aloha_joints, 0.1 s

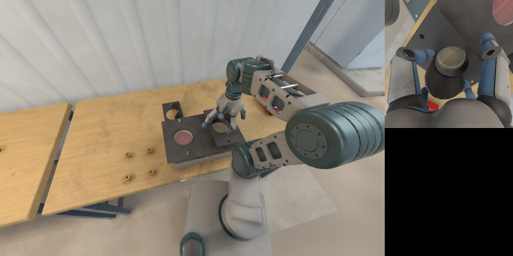R joints 4 -27 -23 132 -1 71 2, 422 75 172, 0 1 -100, 93 37 1, 97, tips 0 -55 157, 97 0 156, 0 61 158, -98 0 156. Torso joints 574. Base. Head 7 55. Camera 11 173 685, 56 7 -82, 13 -99 0
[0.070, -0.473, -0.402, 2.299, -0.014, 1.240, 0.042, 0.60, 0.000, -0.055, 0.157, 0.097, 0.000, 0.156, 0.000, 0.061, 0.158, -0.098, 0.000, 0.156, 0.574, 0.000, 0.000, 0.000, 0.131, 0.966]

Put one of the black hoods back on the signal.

[0.067, -0.474, -0.401, 2.312, -0.013, 1.226, 0.045, 0.51, 0.000, -0.028, 0.150, 0.097, 0.000, 0.156, 0.000, 0.016, 0.146, -0.097, 0.000, 0.156, 0.574, 0.000, 0.000, 0.000, 0.129, 0.965]
